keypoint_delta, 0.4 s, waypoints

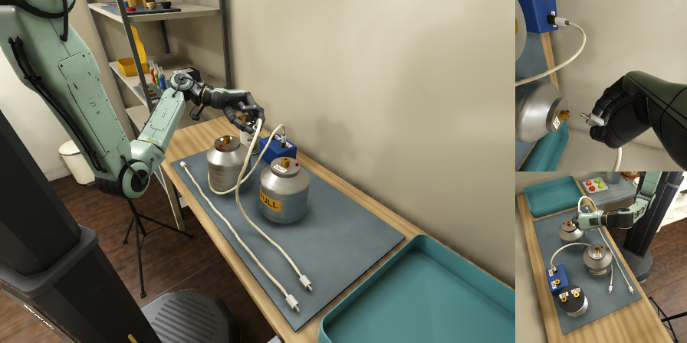R -15 379 735, 60 46 -65, 77 -12 62, 16, tips 19 35 148, 31 70 150, 8 70 150, -14 51 67. Base. Camera 712, -1 61 79, 100 2 0

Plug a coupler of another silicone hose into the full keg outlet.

R574546491530433494505440478t501515496i499492497m499493498r500499501 B500500500
